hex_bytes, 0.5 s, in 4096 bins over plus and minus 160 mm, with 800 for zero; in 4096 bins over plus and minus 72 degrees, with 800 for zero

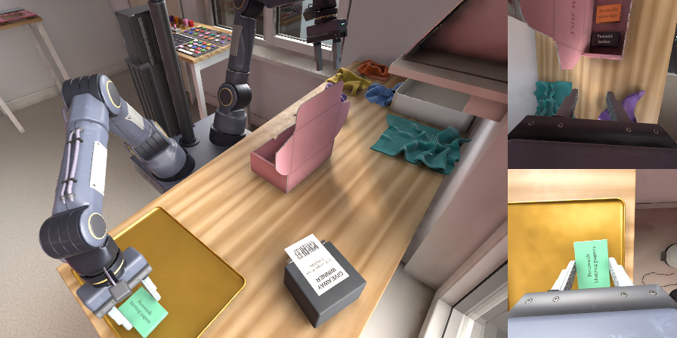R -245 574 212, 21 97 -16, -61 1 -79, 57. L 217 358 841, 12 92 -36, -68 34 65, 50. Base. Camera 606, -2 68 73, 100 3 0

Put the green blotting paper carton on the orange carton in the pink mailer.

86C5094807FD80080E7FE8008008008008008008AB800800800
